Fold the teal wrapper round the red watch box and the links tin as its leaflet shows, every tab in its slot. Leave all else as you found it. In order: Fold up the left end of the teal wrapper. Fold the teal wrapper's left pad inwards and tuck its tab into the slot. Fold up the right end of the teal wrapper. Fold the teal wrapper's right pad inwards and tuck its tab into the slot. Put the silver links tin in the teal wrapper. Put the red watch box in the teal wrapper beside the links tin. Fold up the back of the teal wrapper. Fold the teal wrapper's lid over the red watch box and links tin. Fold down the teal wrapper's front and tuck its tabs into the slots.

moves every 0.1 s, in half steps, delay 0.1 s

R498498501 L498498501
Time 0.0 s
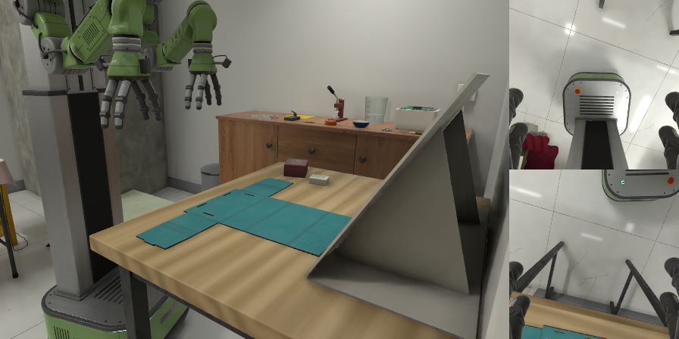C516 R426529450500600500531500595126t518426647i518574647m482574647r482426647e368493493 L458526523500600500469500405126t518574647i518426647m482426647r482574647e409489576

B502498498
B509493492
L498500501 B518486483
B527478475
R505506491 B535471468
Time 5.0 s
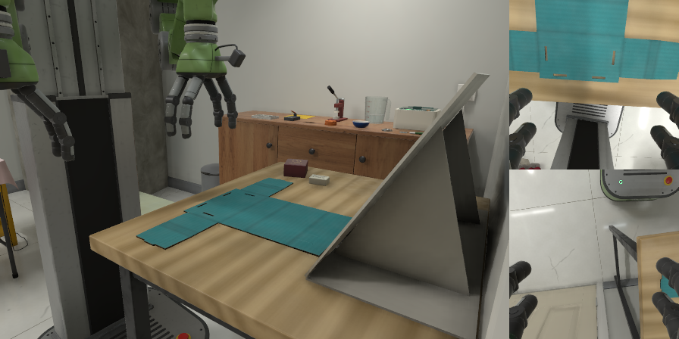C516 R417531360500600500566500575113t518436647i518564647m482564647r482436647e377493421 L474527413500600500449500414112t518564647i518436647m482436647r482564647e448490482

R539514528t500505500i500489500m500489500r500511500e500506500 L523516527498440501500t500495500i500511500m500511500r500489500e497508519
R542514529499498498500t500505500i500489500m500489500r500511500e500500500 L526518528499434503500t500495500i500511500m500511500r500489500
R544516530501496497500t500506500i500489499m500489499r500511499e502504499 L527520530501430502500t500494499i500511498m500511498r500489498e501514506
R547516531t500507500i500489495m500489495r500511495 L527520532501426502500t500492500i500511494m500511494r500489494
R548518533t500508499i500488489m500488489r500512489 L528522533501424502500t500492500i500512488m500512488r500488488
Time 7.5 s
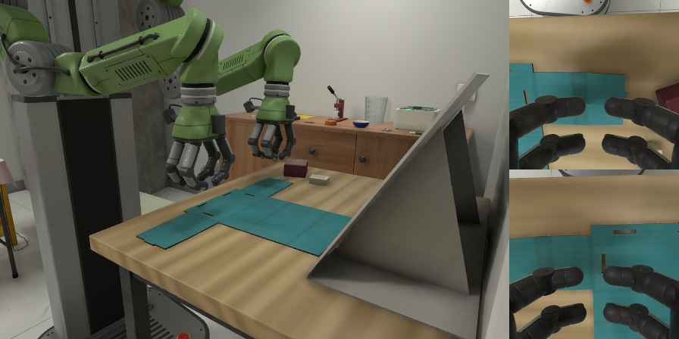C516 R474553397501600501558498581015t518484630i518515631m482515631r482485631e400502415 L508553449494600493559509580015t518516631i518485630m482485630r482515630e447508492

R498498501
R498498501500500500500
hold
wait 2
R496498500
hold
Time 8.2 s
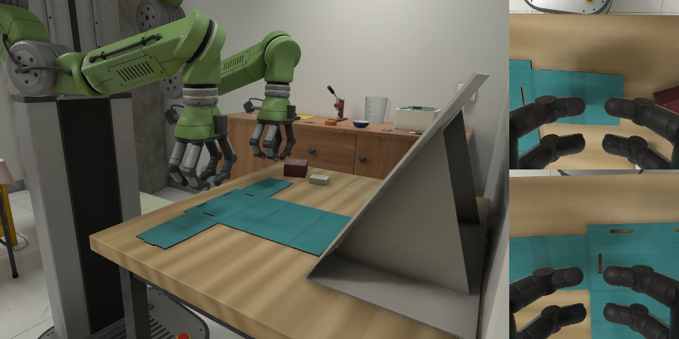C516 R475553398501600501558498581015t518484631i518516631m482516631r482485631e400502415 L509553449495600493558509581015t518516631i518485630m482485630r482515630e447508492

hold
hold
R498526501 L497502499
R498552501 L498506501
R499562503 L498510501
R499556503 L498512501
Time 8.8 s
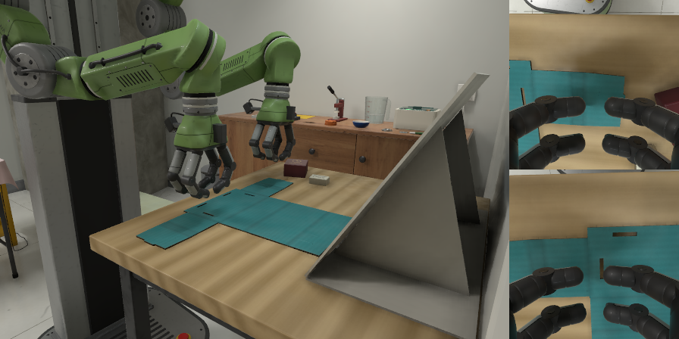C516 R474560398500600502558498581015t518484631i518516631m482516631r482485631e400504415 L509554449495600493558509581015t518516631i518485630m482485630r482515630e447508492

R498544501 L498514501498500501500
R498532501 L498514501
R497518499 L498514501
R496510500 L496516502
R486510493 L498516501498500501500
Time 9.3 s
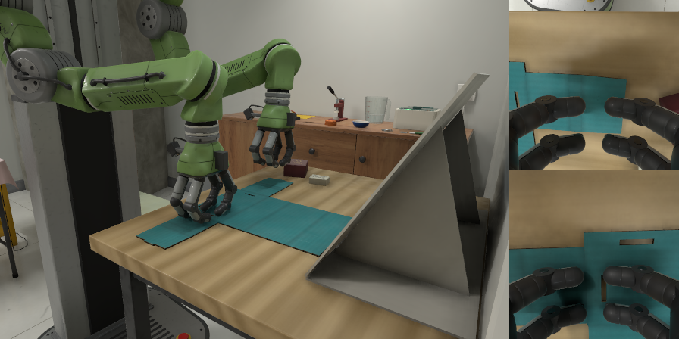C516 R475568398501600501558498581015t518484630i518516630m482515630r482485630e399505415 L509558449494599492558510581015t518516631i518485630m482485630r482515630e447509492

R478510486t500500501r500499501 L500516500
R471510480 L500514500
R469510481 L498512501
R474512485t500498502r500497502 L497508499
R481514491 L497504499
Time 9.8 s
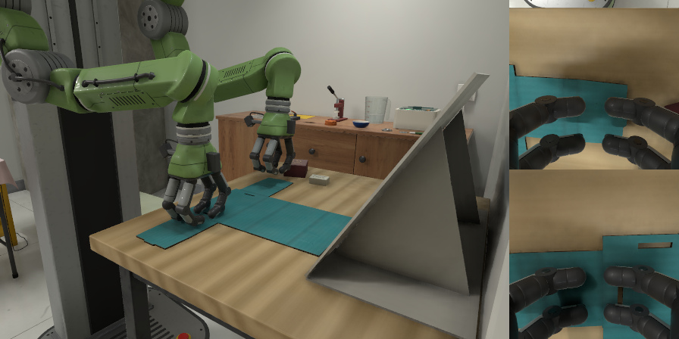C516 R471569395502600502558498581014t518486629i518516630m482516630r482486629e396505415 L509562450493599491558511581015t518516631i518485630m482485630r482515630e446509493

R485514496t500497502r500496502
Rt500496503i500499501m500499501 L498500501
Ri500499502r500495503
hold
Rt500495503
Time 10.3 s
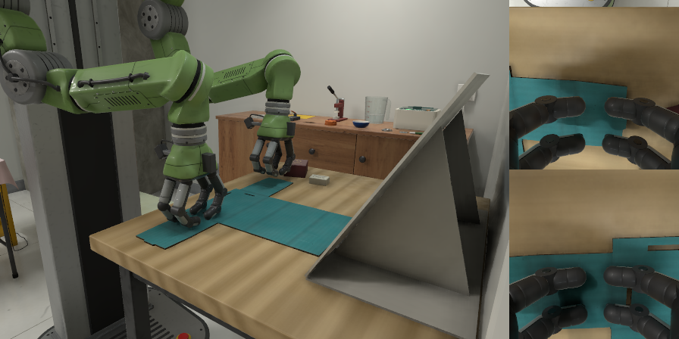C516 R470569394502600501558498581013t518486630i518515630m482515630r482486630e395506415 L509563450494599491558511581015t518516631i518485630m482485630r482515630e446510493

Rt500495503m500500501r500495503
Rt500495503 L497498497
Rt500495504 L496498495
hold
Rr500495504
Rm500500501
Rt500495504
R488510499 L502504499
R490500498t500495504 L505512502
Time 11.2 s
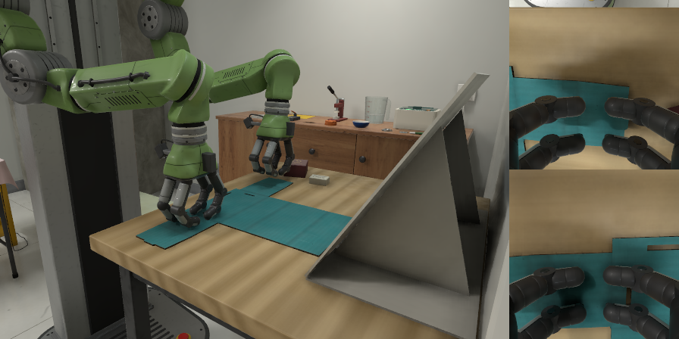C516 R470568394502600501558498581014t518485630i518515631m482515631r482485631e396506415 L508563449494599491558511581015t518516631i518485630m482485630r482515630e446510493

R494494501i500500501r500495503 L509516505
R500492504 L510516507
R507494510i500500499m500500499 L511512510
R516496517t500499500r500502498 L514506516
R520498520t500503497r500504497 L515502519
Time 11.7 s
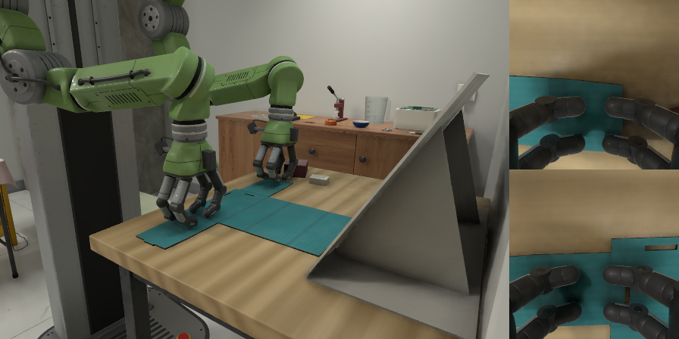C516 R470567394501600501558498581019t518480634i518515632m482515631r482480634e396505415 L511567451493599491558511581015t518516631i518485630m482485630r482515630e447510492

R515500515t500504497 L515502519
R510504508 L512502517500500500500
R504510505t500502499 L508502512
R501514502 L502504505
R498516501 L497506499
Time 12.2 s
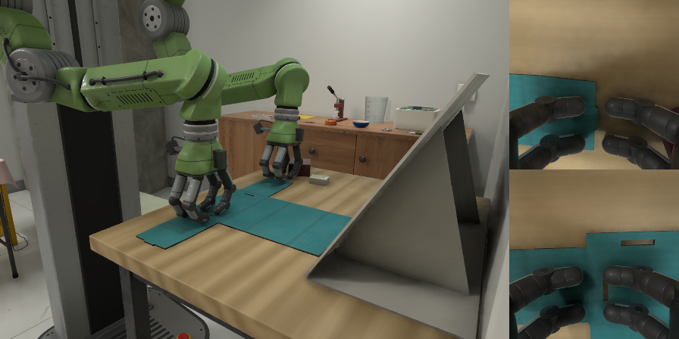C516 R474568398501600501558498581015t518484631i518515631m482515630r482484631e399505415 L515568455493599491558511581015t518516631i518485630m482485630r482515630e448510492

R498518501 L495508494
L494508492
Ri500501501 L497506493
Rt500500501i500498500m500498500r500502500 L498504495
Rt500503499i500494498m500494498r500506498 Lr500500501
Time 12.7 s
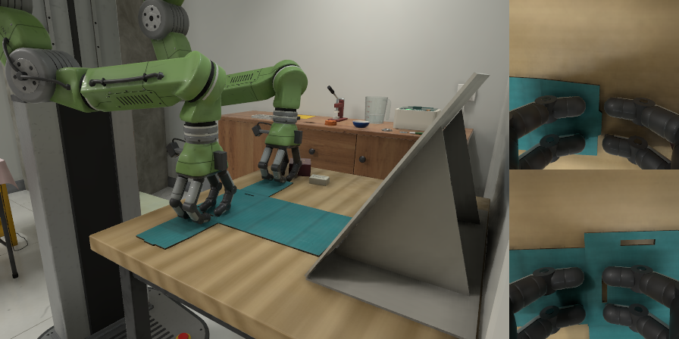C516 R475569398501600501558498581014t518485629i518515630m482515630r482484629e399505415 L514569454494599491558511581015t518515630i518485630m482485630r482515630e448510492

Rt500506498i500490496m500490496r500510496
Li500499501m500499501
Rt500502501i500498500m500498500r500503500 L498504496
Rt500498503i500504502m500503502r500498502 L494502492
Rt500497504i500506503m500505503r500496503 L491502489498500501500t500500501r500501501
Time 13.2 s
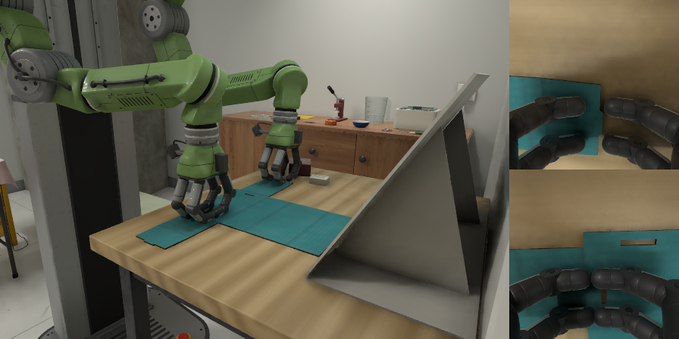C516 R475570398501600501558498581000t518490626i518506626m482507626r482493626e400505415 L514569454494599491557511581015t518515630i518485630m482485630r482515630e448510492

Ri500506503m500505503r500495503 L491504489
Rt500496503i500505503m500505503r500495503 L492502493499500503500i500499501
R496512500t500496503i500505503m500505503r500495503 L493498494497500503500
Rt500496503 L495494494
Rm500505503r500495503 L496490495496500502500r500498500
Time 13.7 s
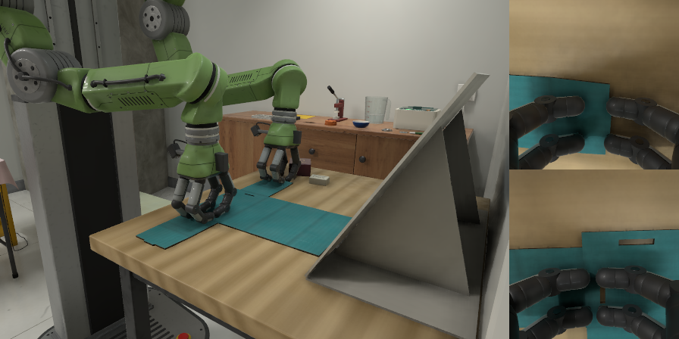C516 R475569398501600501558498581004t518489627i518510627m482509627r482490627e400505415 L513568452493599490557512581017t518517631i518484631m482484631r482517631e448510492

L496484495t500497499
Ri500504503 L495482494r500497499
Rt500496503i500504503 L494482492t500496498r500496499
Rr500496503 L491482491i500500499r500496498
L491482489t500495497r500495497
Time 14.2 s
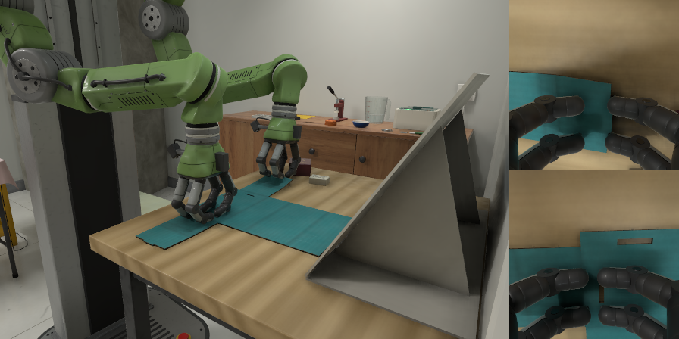C516 R475569398502600501558498581007t518488627i518511627m482511628r482489627e400505415 L512564452493599489557513581018t518518632i518484631m482484631r482518632e448510492

L490482487
L488482483t500494497r500494497
L485482481t500494497
L484484479
Rt500498503 L482488480r500495498
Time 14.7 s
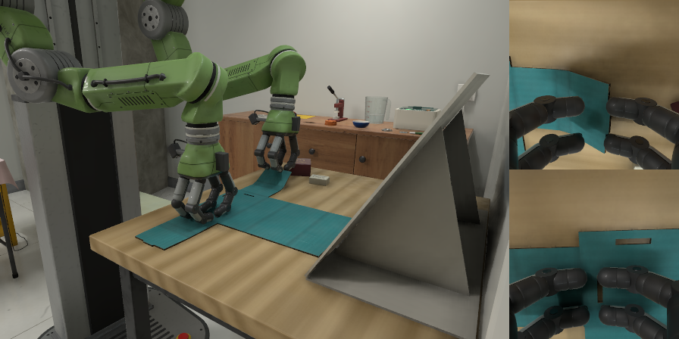C516 R475569398501600501558498581008t518487627i518511628m482511628r482488628e400505415 L511560450493599489557513581017t518517631i518484630m482484631r482517631e448509492

L486494482r500496499
hold
Lt500498501r500499501
Lt500499502
Lt500500502r500501502
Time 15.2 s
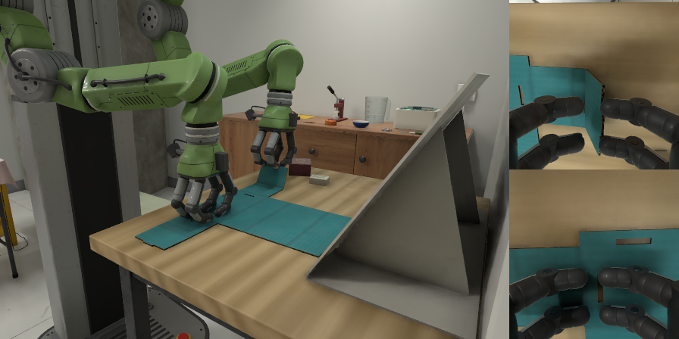C516 R475569398502600501558498581008t518488628i518511628m482512628r482488628e400505415 L509558447493599489557513581012t518512628i518484630m482484631r482512628e448509491

L498504501499500503500t500503502i500499500m500499500r500504502
L508506512497500503500t500504502r500505502
L515512524495500504500t500504502r500505502
L519518527492500506500t500503501
L515524524492500506500r500501500
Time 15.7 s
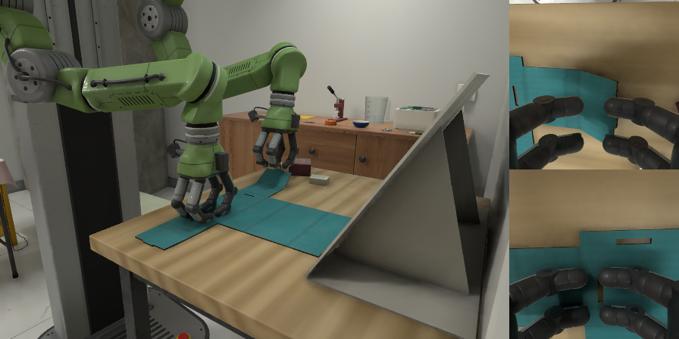C516 R475569398502600501558498581008t518488628i518511628m482512628r482488628e400505415 L511559450490599487557516580017t518516631i518483630m482483631r482516631e449509492

L510528513493500503500
L498530501496498502500
L489524485
L482518475502500499500
L478510470505500496500
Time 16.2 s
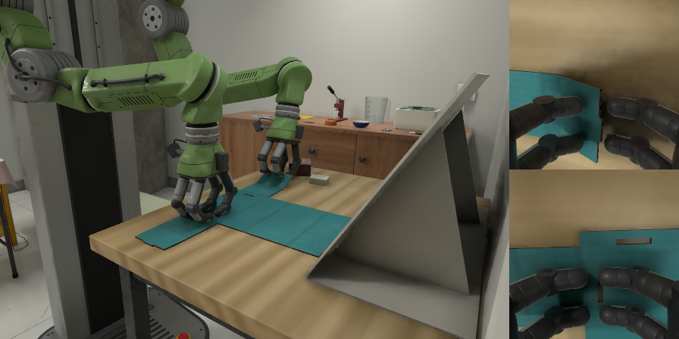C516 R475569398502600501558498581008t518488628i518511628m482512628r482488628e400505415 L512566451487597482556522580019t518518631i518483630m482483631r482517631e449510492

L477506469508500494500
L477504469510500493500
L481502471513500490500
L486498482516500486500
L491494489519500485500t500499499m500499500
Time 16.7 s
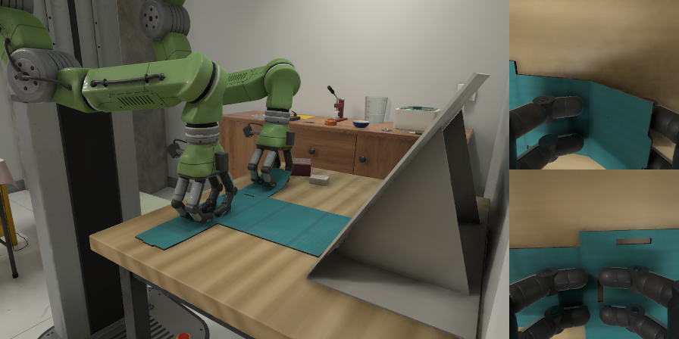C516 R475569398501600501558498581008t518488628i518511628m482512628r482488628e400505415 L507568444493599490557513581019t518518631i518483630m482484630r482518631e447510492

L491490491522500486500
L494490492524500485500t500498499r500498499
L495494494525500482500t500498499
L495496494527500481500i500499501m500499501r500497499
L495498494527500481500t500497499
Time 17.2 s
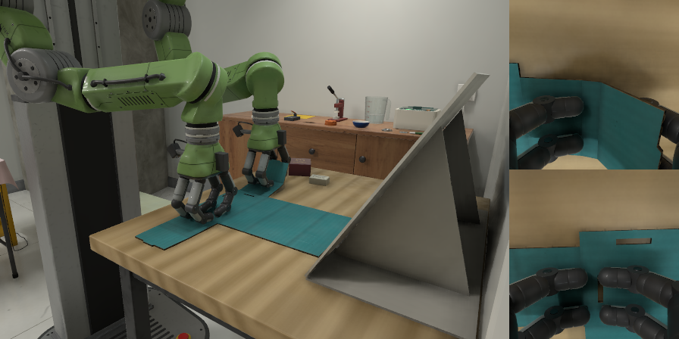C516 R475569398501600501558498581008t518488628i518511628m482512628r482488628e400505415 L506566443509599512557485581019t518519631i518484630m482483630r482519631e447510490

L495500494525500482500m500498501
L495502494524500485500t500497498r500496498
L496502495522500486500t500497498
L496498495516500491500t500496498i500497502
L495494494m500497502r500496498
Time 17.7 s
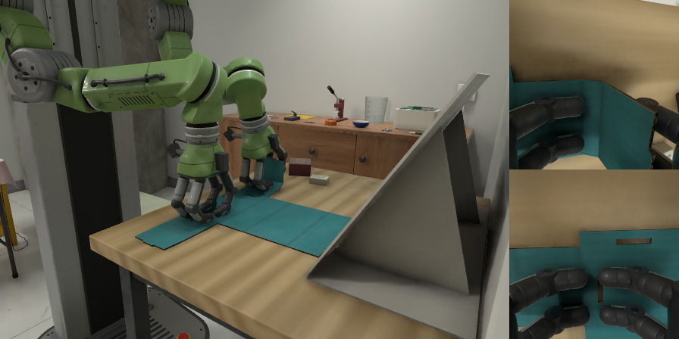C516 R475569398501600501558498581008t518488628i518511628m482512628r482488628e400505415 L506565442522593530553462576018t518518631i518484630m482484630r482518631e448509486

L491482491501500502500t500497498
L489470485494500505500
L487464480485500511500m500500499
L483466477481500515500i500501499m500501499
L478472470479500516500
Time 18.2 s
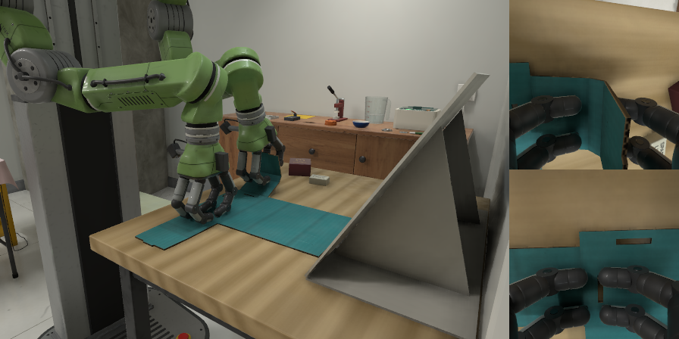C516 R475569398502600501558498581008t518488628i518511628m482512628r482488628e400505415 L503559439519595526555468577019t518517630i518482632m482482631r482517630e449508486

L475478465481500515500
L472486462486500513500
L469494461489500509500
L469502461493500508500
L474506466494500507500t500499502
